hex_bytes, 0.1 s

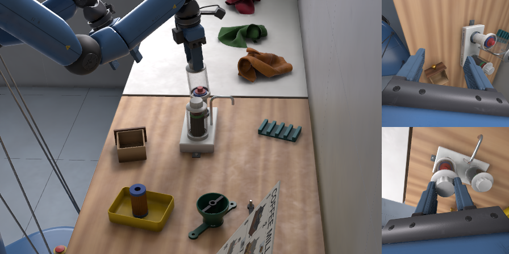R -24 819 1513, 9 99 7, 39 3 -92, 35. L -223 839 1570, 42 91 -4, 86 -41 -32, 75. Base. Camera 1831, -2 57 82, 100 4 0

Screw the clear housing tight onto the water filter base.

8317F48A77DC7997B9FF6800800800800800800341800800800
